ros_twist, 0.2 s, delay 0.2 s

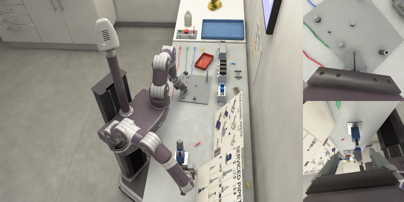R 417 -54 226, -48 58 -66, -77 -64 -1, 94. L -14 554 40, 20 41 -89, 90 -44 0, 6. Base. Camera 866 -647 1707, -47 44 -76, 76 64 -10

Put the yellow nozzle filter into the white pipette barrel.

right_twist: {linear: {x: 0.000, y: -0.002, z: 0.000}, angular: {x: 0.00, y: 0.00, z: 0.00}}
right_gripper: {position: 0.094}
left_twist: {linear: {x: 0.108, y: -0.088, z: 0.091}, angular: {x: -0.01, y: -0.02, z: -0.63}}
left_gripper: {position: 0.007}
cmd_vel: {linear: {x: 0.000, y: 0.000}, angular: {z: 0.00}}
